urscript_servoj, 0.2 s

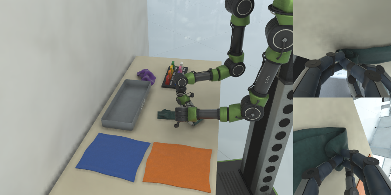R joints -5 -10 99 6 -93 -116, 334 -95 39, -38 62 -68, -36 58 73, 0, tips 0 -7 146, 12 6 147, -12 6 147. L joints -20 2 79 -124 76 -36, 348 -50 34, -58 -33 -74, 49 -87 0, 0, tips 0 3 144, 12 -3 146, -12 -4 146. Torso joints 718. Base. Camera 718 1218 1080, -7 -83 -55, -99 11 -4
servoj([-0.0905, -0.1735, 1.7350, 0.1092, -1.6157, -2.0307]) # right
rq_move(255) # right
set_thumb([0.000, -0.007, 0.146]) # right
set_index([0.012, 0.006, 0.147]) # right
set_middle([-0.012, 0.006, 0.147]) # right
servoj([-0.3567, 0.0418, 1.3836, -2.1577, 1.3277, -0.6317]) # left
rq_move(255) # left
set_thumb([0.000, 0.003, 0.144]) # left
set_index([0.012, -0.003, 0.146]) # left
set_middle([-0.012, -0.004, 0.146]) # left
set_torso([0.718])
set_base([0.000, 0.000, 0.0000])

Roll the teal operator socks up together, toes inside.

servoj([-0.0865, -0.1709, 1.7312, 0.1089, -1.6149, -2.0347]) # right
set_thumb([0.000, 0.005, 0.140]) # right
set_index([0.012, -0.004, 0.142]) # right
set_middle([-0.012, -0.003, 0.143]) # right
set_thumb([0.000, -0.002, 0.141]) # left
set_index([0.012, 0.001, 0.144]) # left
set_middle([-0.012, 0.000, 0.144]) # left
set_base([0.000, 0.000, -0.0001])
